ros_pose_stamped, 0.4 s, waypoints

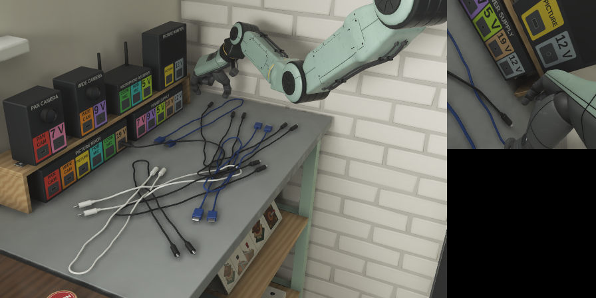R 711 -472 53, 6 -39 -92, 99 16 -1, 46, tips 20 13 146, 20 104 150, 8 52 90, -14 48 80. Base. Camera -47 1004 707, 39 -80 -46, -90 -45 2
pose: {position: {x: 0.7110, y: -0.4715, z: 0.0526}, orientation: {x: 0.636, y: 0.745, z: -0.134, w: 0.152}}
gripper: {position: 0.0465}
thumb: {thumb_x: 0.0199, thumb_y: 0.0125, thumb_z: 0.1464}
index: {index_x: 0.0198, index_y: 0.1041, index_z: 0.1497}
middle: {middle_x: 0.0080, middle_y: 0.0521, middle_z: 0.0895}
ring: {ring_x: -0.0137, ring_y: 0.0484, ring_z: 0.0800}
base: {forward: 0.0000, left: 0.0000, turn_left: 0.000}

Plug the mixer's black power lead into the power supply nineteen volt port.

pose: {position: {x: 0.7170, y: -0.4706, z: 0.0496}, orientation: {x: 0.634, y: 0.745, z: -0.134, w: 0.158}}
gripper: {position: 0.0269}
thumb: {thumb_x: 0.0217, thumb_y: 0.0261, thumb_z: 0.1289}
index: {index_x: 0.0219, index_y: 0.0865, index_z: 0.1303}
middle: {middle_x: 0.0078, middle_y: 0.0529, middle_z: 0.0890}
ring: {ring_x: -0.0138, ring_y: 0.0482, ring_z: 0.0794}
base: {forward: -0.0001, left: 0.0000, turn_left: 0.000}
